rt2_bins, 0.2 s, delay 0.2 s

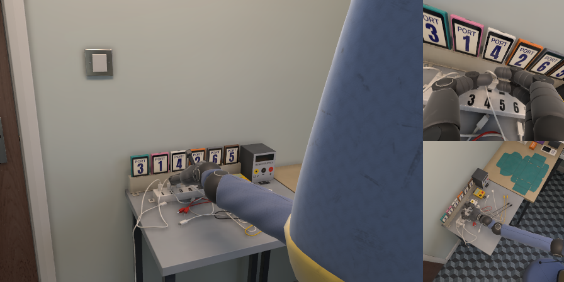R 959 -435 77, 84 -38 -38, -31 -92 24, 4, tips 0 -13 157, 15 11 159, -15 16 161. Base. Camera 48 349 602, 67 -67 -31, -70 -72 4

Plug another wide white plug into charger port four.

0 114 133 132 170 156 137 255 128 128 128 128 128 128 128 128 128 128 128 128
